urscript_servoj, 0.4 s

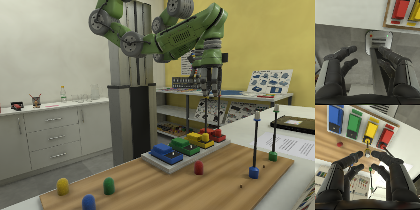R joints -22 -31 74 65 127 139 44, 411 -65 987, 0 0 -100, -26 97 0, 18, tips 19 -17 147, 18 17 146, -18 16 146, -18 -17 146. L joints -8 -66 52 123 54 -140 150, 221 180 993, 0 0 -100, -4 -100 0, 49, tips 18 33 147, 18 -32 147, -18 -32 147, -18 32 147. Torso joints 833. Base. Camera 727 -676 1057, -68 71 -17, 72 69 -3
servoj([-0.3817, -0.5381, 1.2928, 1.1385, 2.2100, 2.4305, 0.7603]) # right
rq_move(219) # right
set_thumb([0.019, -0.017, 0.147]) # right
set_index([0.018, 0.017, 0.146]) # right
set_middle([-0.018, 0.016, 0.146]) # right
set_ring([-0.018, -0.017, 0.146]) # right
servoj([-0.1330, -1.1493, 0.9044, 2.1524, 0.9440, -2.4518, 2.6134]) # left
rq_move(155) # left
set_thumb([0.018, 0.033, 0.147]) # left
set_index([0.018, -0.032, 0.147]) # left
set_middle([-0.018, -0.032, 0.147]) # left
set_ring([-0.018, 0.032, 0.147]) # left
set_torso([0.833])
set_base([0.000, 0.000, 0.0000])

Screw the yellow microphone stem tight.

servoj([-0.4270, -0.6368, 1.4313, 1.0474, 2.2844, 2.3258, -0.0919]) # right
set_thumb([0.019, -0.018, 0.147]) # right
set_ring([-0.018, -0.016, 0.146]) # right
set_base([0.000, 0.000, 0.0001])
